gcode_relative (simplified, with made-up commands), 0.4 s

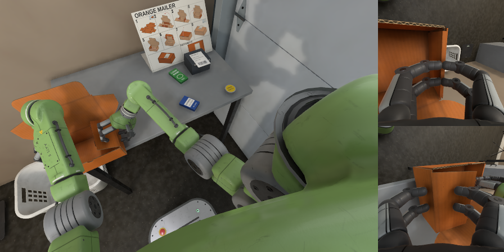R 516 95 881, 1 65 -76, 1 76 65, 46, tips 19 -31 130, 18 31 131, -18 31 131, -18 -31 131. L 541 314 877, 1 43 -90, 0 90 43, 0, tips 19 8 129, 18 -5 130, -18 -6 130, -18 7 129. Base. Camera 90 -33 1515, 45 -24 -86, -47 -88 0

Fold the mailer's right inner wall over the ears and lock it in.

T1 G91 G1 X-0.7 Y1.8 Z-9.7 A-16.4 B0.1 C-0.2 S46.0
